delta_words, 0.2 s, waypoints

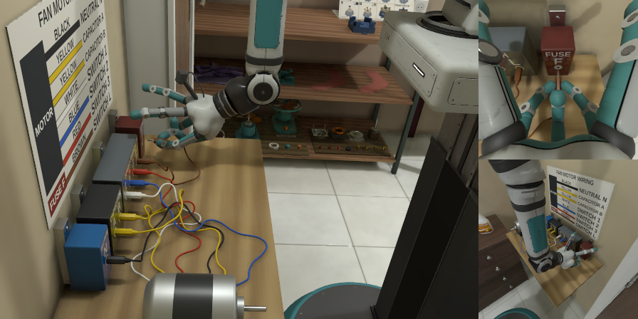R -137 502 866, -83 56 -1, 45 67 59, 85, tips 0 -119 127, 112 -36 129, 8 10 145, 12 -17 93, -11 -4 146. Base. Camera 556, 4 53 85, 100 -7 0

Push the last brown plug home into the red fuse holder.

R left 6 down 2 close 15t500500500i500500500m492493494r501500501l509505495 B501500500
